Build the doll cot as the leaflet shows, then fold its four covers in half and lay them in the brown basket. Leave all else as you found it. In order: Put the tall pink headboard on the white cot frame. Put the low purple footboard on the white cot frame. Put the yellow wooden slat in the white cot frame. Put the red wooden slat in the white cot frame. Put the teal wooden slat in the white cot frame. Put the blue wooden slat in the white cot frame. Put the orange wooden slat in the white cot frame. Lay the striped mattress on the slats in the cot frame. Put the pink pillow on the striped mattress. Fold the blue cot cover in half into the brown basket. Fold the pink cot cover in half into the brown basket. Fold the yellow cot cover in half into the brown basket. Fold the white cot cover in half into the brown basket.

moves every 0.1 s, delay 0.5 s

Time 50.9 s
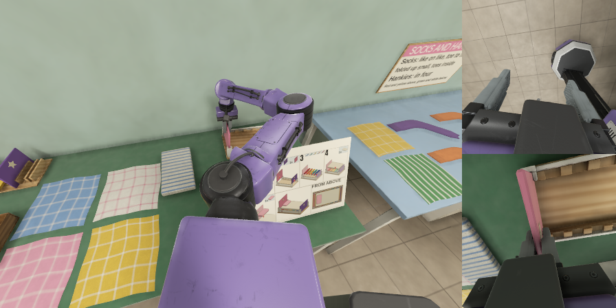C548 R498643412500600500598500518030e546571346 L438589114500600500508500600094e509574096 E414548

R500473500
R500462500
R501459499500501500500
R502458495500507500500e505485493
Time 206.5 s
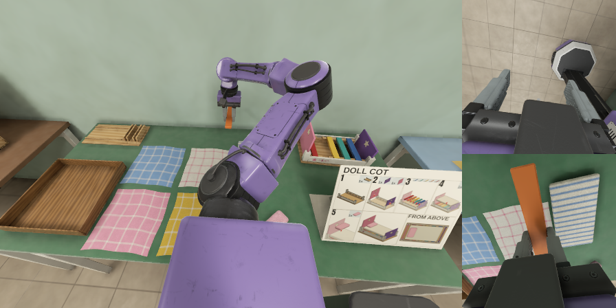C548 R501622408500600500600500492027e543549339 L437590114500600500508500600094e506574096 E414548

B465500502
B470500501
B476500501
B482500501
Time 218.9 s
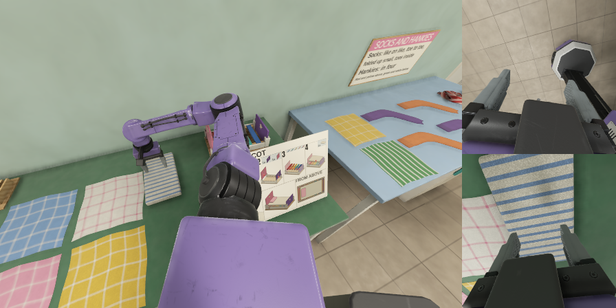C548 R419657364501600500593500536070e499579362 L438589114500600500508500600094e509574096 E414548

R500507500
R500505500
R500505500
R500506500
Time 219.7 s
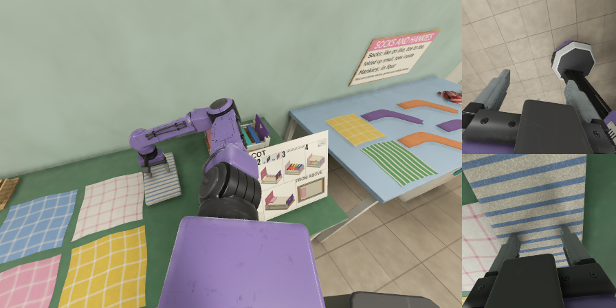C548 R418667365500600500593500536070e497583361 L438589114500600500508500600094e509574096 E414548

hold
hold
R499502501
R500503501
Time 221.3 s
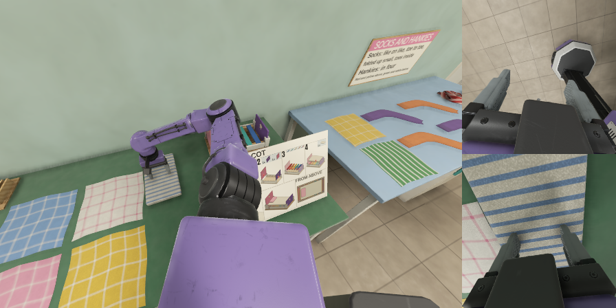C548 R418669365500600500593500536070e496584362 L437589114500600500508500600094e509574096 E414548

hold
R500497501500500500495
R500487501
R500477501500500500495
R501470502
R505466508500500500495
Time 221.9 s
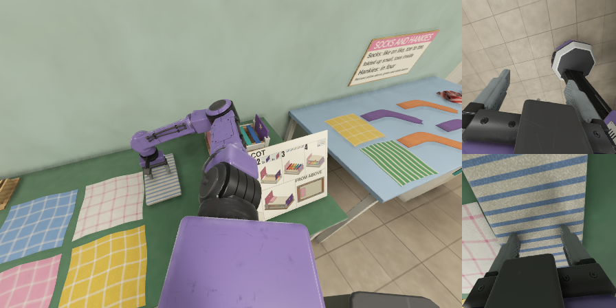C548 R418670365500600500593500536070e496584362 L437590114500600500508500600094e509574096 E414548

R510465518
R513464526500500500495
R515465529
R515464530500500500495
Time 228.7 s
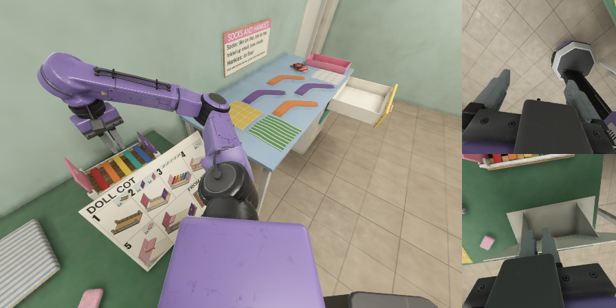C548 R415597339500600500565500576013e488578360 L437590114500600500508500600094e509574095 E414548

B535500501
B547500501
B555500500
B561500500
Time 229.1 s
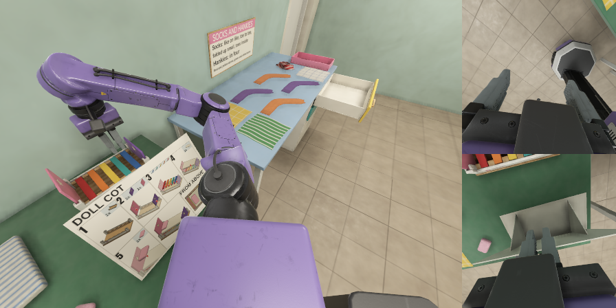C548 R415597338500600500565501576013e488578360 L437590114500600500508500600094e509574095 E414548

B563500500
B561500500
B556500499
B549500499
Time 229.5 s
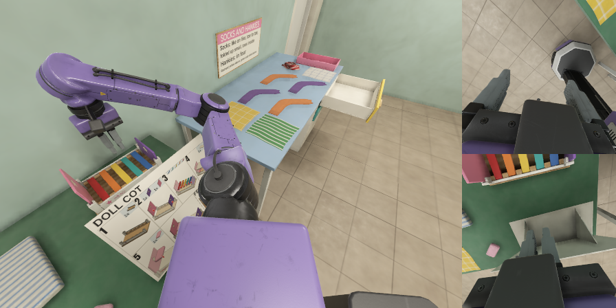C548 R414597338500600500565500576013e490578360 L437590114500600500508500600094e512575095 E414548

B539500500
B526500500
B513500500
hold
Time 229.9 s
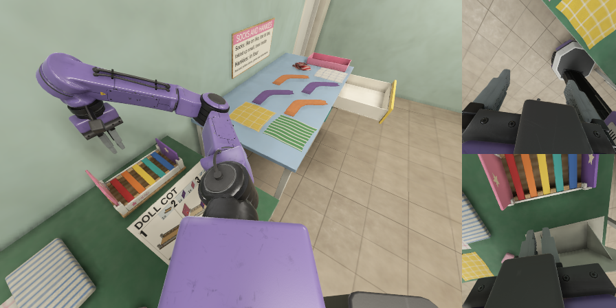C548 R415598338500600500565500576013e491578360 L438590114500600500508500600094e513574095 E414548

hold
hold
hold
hold
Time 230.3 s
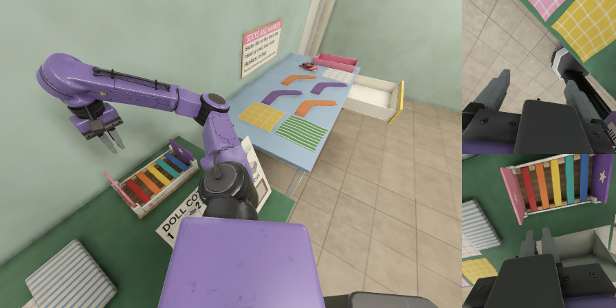C548 R415598338500600500565500576013e489578360 L438590114501600500508500600094e511574095 E414548

E505500
E523501
E552503
E585505
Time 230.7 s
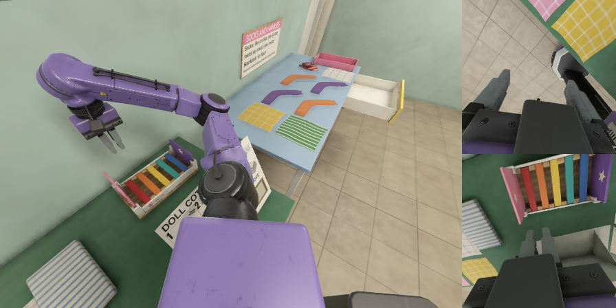C548 R414597338500600500565500576013e487578360 L437590114500600500508500600094e509574096 E414548

E615507
E637508
E648509
E647509
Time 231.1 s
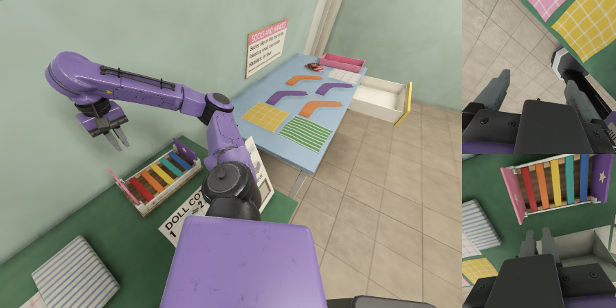C548 R417598341500600500567500575013e491578361 L435590115500600500510500599094e506574095 E415548

E633508
E608506
E575504
hold
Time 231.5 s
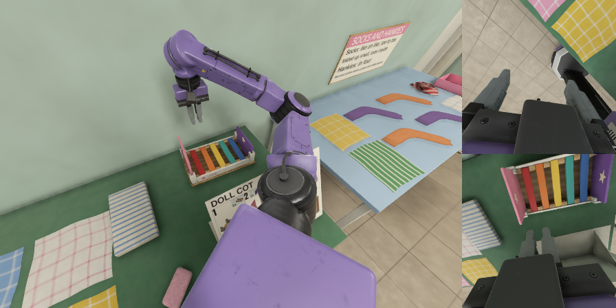C550 R483597368500600500595500533013e557577349 L389589163500600500557500582094e441574110 E445550

hold
hold
hold
hold
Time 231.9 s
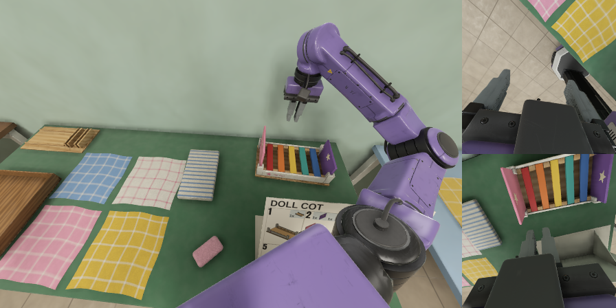C552 R554596359500600500598500483013e609577307 L371589226500600500590500544094e392573155 E474552

hold
hold
hold
R496503500498499501500
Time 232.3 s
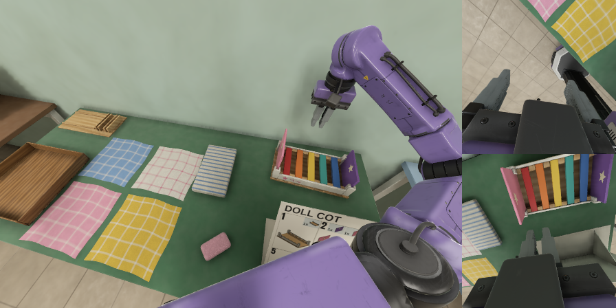C552 R572596350500600500595500469013e620577291 L372589245500600500595500530094e383573171 E482552

R490508500496498503500
R480515501492497505500
R471522500489495507500e488504517
R461528500485494509500e484504521
R452532498482493510500e479505525
R445535496480493511500e474507528
R439538494479493511500e469505531
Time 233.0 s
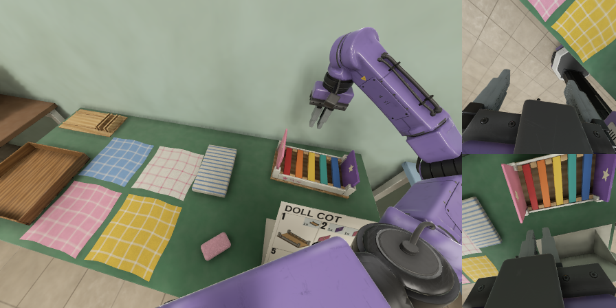C552 R570597350498600497595501470013e619577292 L372589245500600500595500530094e383573171 E482552

R435540492478493510500e464503532
R433542492479494508500e459499533
R433542492481496505500e454496532
R437543495484498503500e450495530
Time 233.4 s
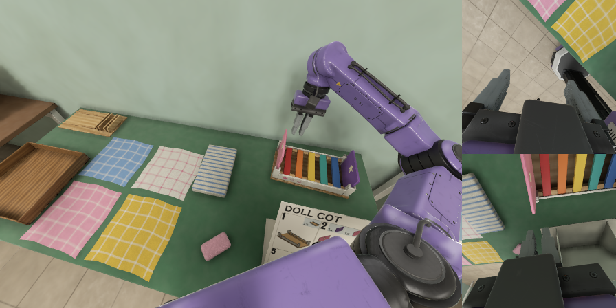C552 R556607350489597478597506476013e614579299 L372589245500600500595500530094e383573171 E482552

R443544498489500500500e448492527
R451545505494502497500e448487522
R459543513500504495500e447483518 Le500500501
R469540523506505493500e446481514
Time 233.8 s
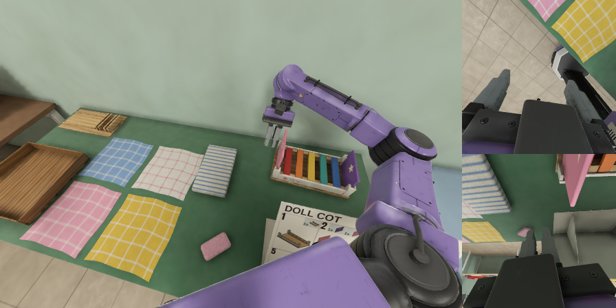C552 R534621348481586453598511482013e602580310 L372588245500600500595500530094e382573171 E482552

R478534533512505492500e450480509
R486526543517504492500e452477504
R492515552522503492500e455476501
R497504558525502492500e458476499
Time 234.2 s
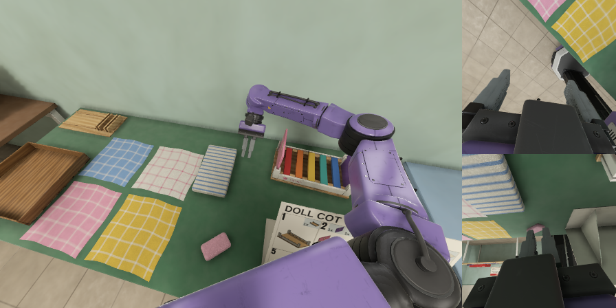C552 R515636348482579441598508481013e584578320 L372589245500600500595500530094e383573171 E482552

R499493560526501493500e462477497
R500484559525500494500e467480495
R499479554524499495500e471481494
R499476547521498495500e475484493
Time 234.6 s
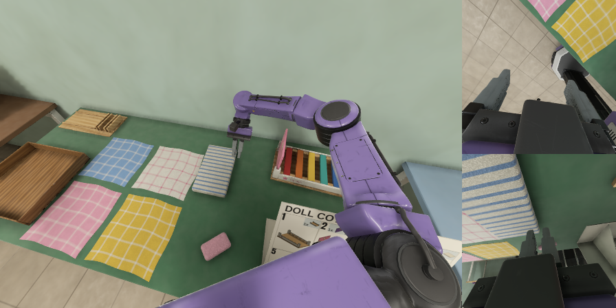C552 R508648359487587452597501476013e566571324 L372589245500600500595500530094e383573171 E482552

R499478538518498496500
R499482527513498497500
R499489516508499498500
hold
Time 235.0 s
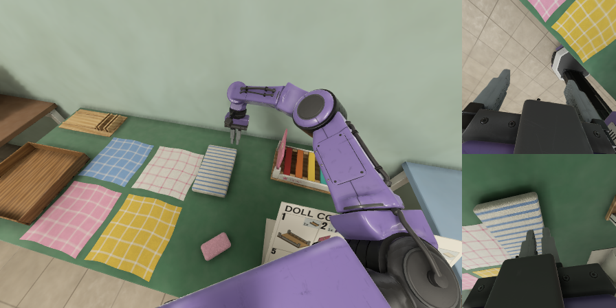C552 R507647376494597475597500475013e552564323 L372589245500600500595500530094e383573171 E482552

hold
hold
hold
hold
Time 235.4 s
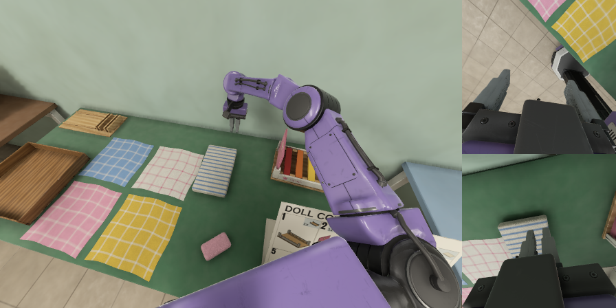C552 R507639390499600496597500477013e545560321 L372589245500600500595500530094e383573171 E482552

L501500502
L502501507500501499500
L503502513
L505504520500502498500
L508505527500503497500
L511506534500504497500
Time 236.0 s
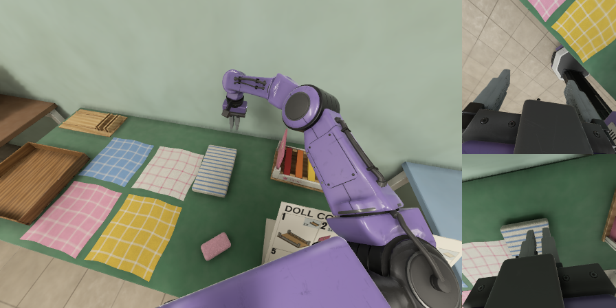C552 R507638392500600500598500478013e544560321 L372589245500600500595500530094e383573171 E482552

L515508540499504497500
L519509546499505497500
L524510550498505496500
L530511554498506496500
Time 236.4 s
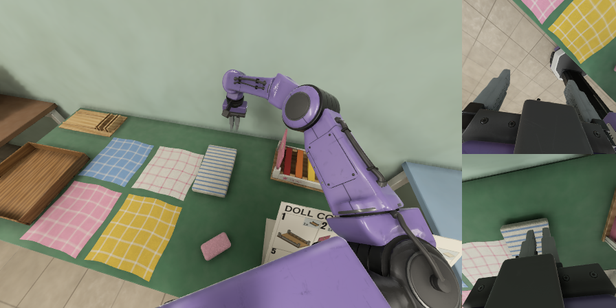C552 R507638392500600500598500478013e544560321 L374590250502600500596498529094e380573175 E482552

L536513557497506497500
L543514559497507498500
L550515559497507500500e496494569
L557517558497507501500e502493572
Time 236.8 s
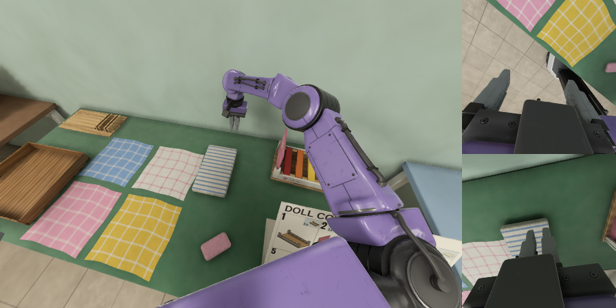C552 R507638392500600500598500478013e544559321 L379593264506600498597495524094e374573186 E482552

L562519556497507502500e509489573
L568521552497507504500
L572522548498507505500
L575524542499508507500
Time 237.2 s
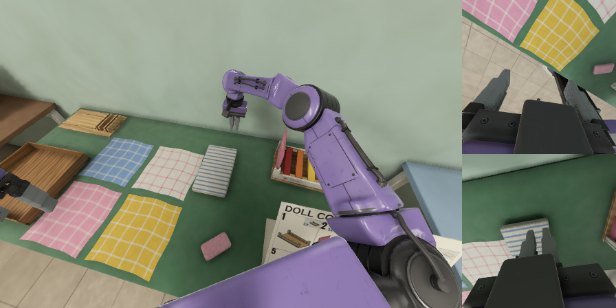C552 R507638392500600500598500478013e544559321 L391597283509599493598492517094e369572207 E482552

L576526537500508507500e537489567
L577528530501508508500
L576528525502508509500
L574529519503508510500
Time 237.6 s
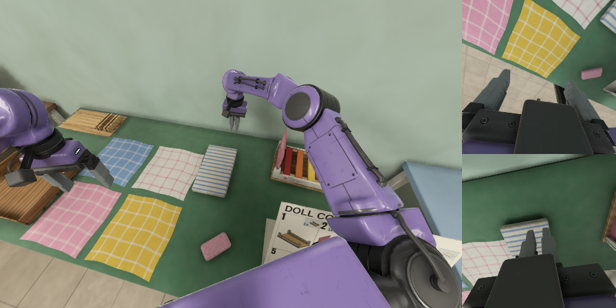C552 R507638392500600500598500478013e544559321 L410603300506599488599495510094e372569233 E482552

L570529514504508510500e554492546
L566529510505508509500e555492539
L561528506506508509500e554493532
L556527503506508508500e552495526
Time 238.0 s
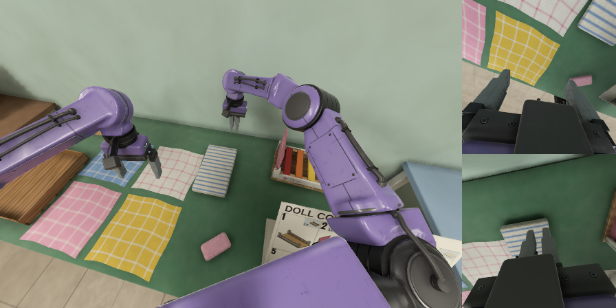C552 R507638392500600500598500478013e544559321 L439613314494599486600506500094e384565257 E482552

L550525501507507508500e549495520
L544523499507507507500e546497516
L538521498506507506500e541499512
L532518497506506504500e533499508
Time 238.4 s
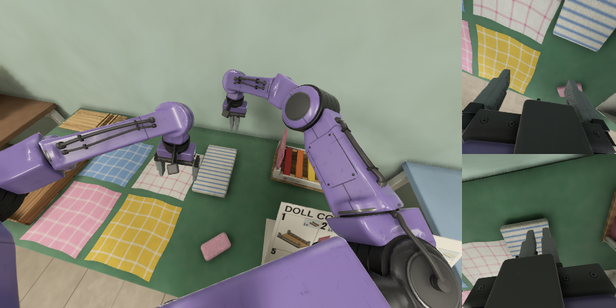C552 R507638392500600500598500478013e544560321 L462623319481598490598518491094e402562274 E482552

L526514497505505503500e529499506
L519510498504504502500e522499504
L513507498503503502500
L508504499
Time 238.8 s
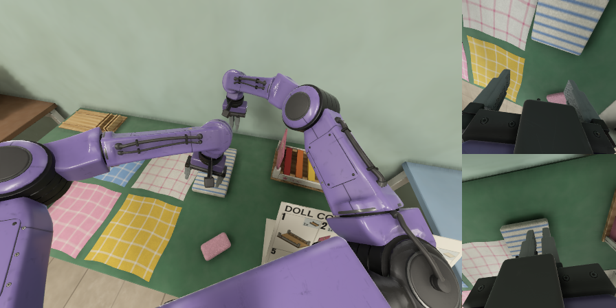C552 R507638392500600500598500478013e544559321 L479632319471596499595528484094e420560282 E482552

hold
L501501500
hold
hold
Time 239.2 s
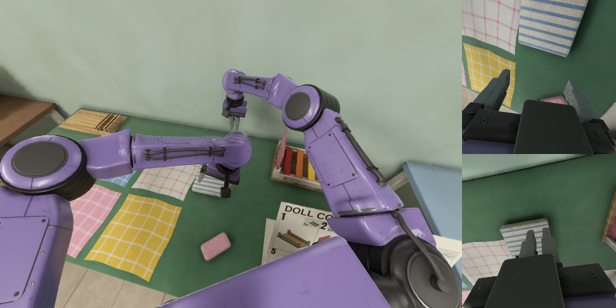C552 R507638392500600500598500478013e544560321 L488636318467594506592533480094e431560284 E482552

hold
R500510500 L500510499500500500460
R499521499 L500521499500500500460
R499530498 L500530499500500500460
R499532499 L500532500500500500460e502520503
R500532499 L499533500500500500460e502522503
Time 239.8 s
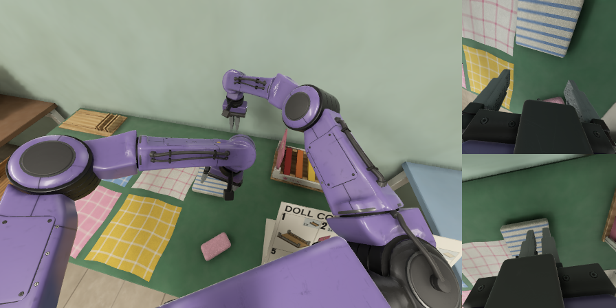C552 R507638392500600500598500478013e544560321 L489637318467594507592534480094e433560285 E482552

R500532499501499501500 L500532500500500500478e503524503
R500532498 L500532499
R499531498 L500531499
R499528499 L500527499
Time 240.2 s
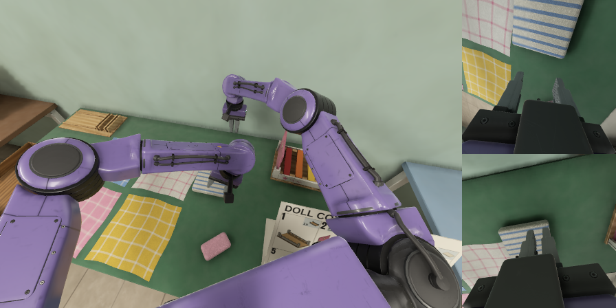C552 R506644392500600500598500478013e543563322 L489643318467594507592534480052e434563285 E482552

R500522500 L500522500
R500519500 L500519500
R500517499 L500518500e502515500
R500518499 L500517499
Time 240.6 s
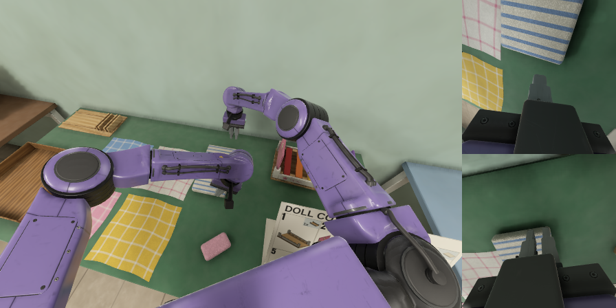C552 R506655391500600500598500479013e543569322 L489654318466594507592535480000e436571286 E482552

R500517500 L500517500
R500518500 L500517500
R500516500 L500517500
R500512500 L500512500
